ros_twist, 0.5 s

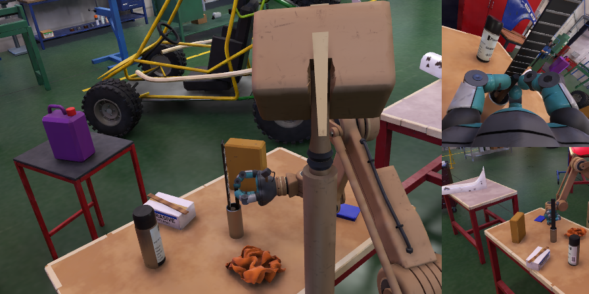R 482 400 168, -12 99 -1, 99 12 0, 13, tips 0 -19 109, 13 8 110, -13 8 110. Camera -568 233 891, 87 17 -47, 13 -99 -11

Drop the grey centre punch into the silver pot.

twist: {linear: {x: 0.000, y: 0.003, z: -0.020}, angular: {x: 0.00, y: 0.00, z: 0.00}}
gripper: {position: 0.001}
thumb: {thumb_x: 0.000, thumb_y: 0.000, thumb_z: 0.000}
index: {index_x: 0.000, index_y: 0.000, index_z: 0.000}
middle: {middle_x: 0.000, middle_y: 0.000, middle_z: 0.000}
